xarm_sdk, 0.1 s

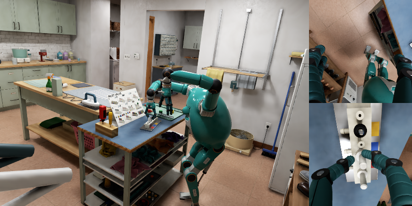R 464 -53 905, -7 -1 -100, -93 37 6, 22, tips 0 -20 146, 12 10 147, -12 30 146. L 398 425 1156, 0 0 -100, 35 -94 1, 126, tips 0 75 145, 12 -74 147, -12 -74 147. Base. Camera 545 1737 1597, -6 -95 -29, -100 4 7
right.set_servo_cartesian([464.2, -52.6, 904.8, 176.7, -1.9, -111.9])
right.set_gripper_position(151)
right.move_thumb(0.0, -19.8, 145.6)
right.move_index(11.5, 9.8, 146.8)
right.move_middle(-11.5, 29.6, 146.2)
left.set_servo_cartesian([397.7, 425.4, 1156.2, 179.7, 0.0, 20.3])
left.set_gripper_position(850)
left.move_thumb(0.0, 75.1, 145.4)
left.move_index(11.5, -74.1, 146.5)
left.move_middle(-11.5, -74.1, 146.5)
base.move(0.0, 0.0, 0.0)

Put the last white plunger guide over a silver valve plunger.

right.set_gripper_position(148)
right.move_thumb(0.0, -20.0, 145.8)
right.move_index(11.5, 10.2, 146.0)
right.move_middle(-11.5, 30.6, 145.7)
base.move(-0.1, 0.1, 0.0)
